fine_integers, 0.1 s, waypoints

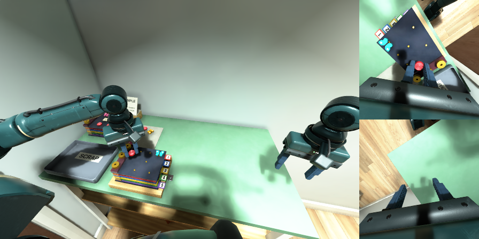R 434 -240 938, 1 0 -100, 16 99 0, 68. L 363 278 925, -1 0 -100, -70 71 1, 23. Base. Camera 112 24 1309, 76 22 -61, 28 -96 0
43358,-24022,93845,2570,31251,-28,6789,36324,27771,92544,11933,-29012,-77,2253,0,0,0

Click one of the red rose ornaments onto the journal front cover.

43342,-24054,93845,2605,31234,-54,6789,34509,26766,92448,11860,-28925,-64,1065,73,5,-9
